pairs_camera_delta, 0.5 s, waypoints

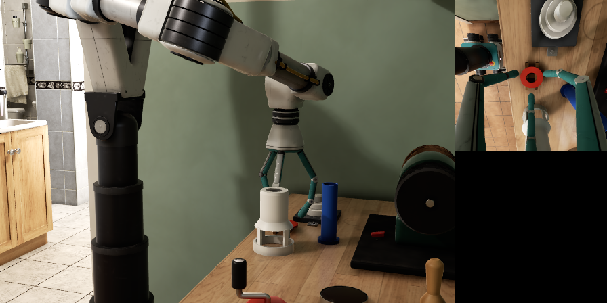R 127 139 1278, 0 99 16, 63 12 -76, 63, tips 0 -38 199, 33 19 199, -33 19 200. Camera 384, 0 -99 -16

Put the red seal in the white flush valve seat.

position x=+2 y=+12 z=+3 rotation rx=+0.1 ry=+1.0 rz=+0.2 grip=+8 thumb thumb_x=+0 thumb_y=-4 thumb_z=+0 index index_x=+4 index_y=+2 index_z=+0 middle middle_x=-4 middle_y=+2 middle_z=+0
